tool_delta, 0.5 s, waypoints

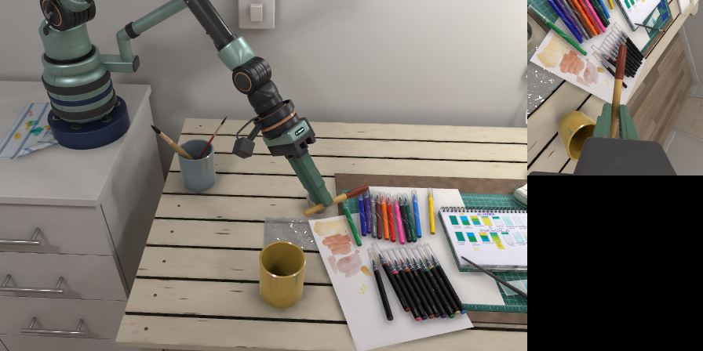R 99 528 548, 50 80 -34, 49 -58 -65, 10. Camera 1462, 0 66 75, 100 0 0

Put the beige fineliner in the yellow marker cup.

R453518460477488403490
